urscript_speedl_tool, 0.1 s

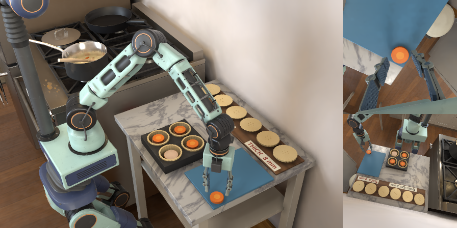R 117 1075 945, 0 100 0, 96 0 -28, 58. Base. Camera 1941, -3 62 79, 100 4 0

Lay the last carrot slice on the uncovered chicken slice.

speedl(in_tool([-0.005, 0.002, 0.005, 0.00, 0.00, 0.00]), a=5)
rq_move(148)
set_base([0.000, 0.000, 0.00])
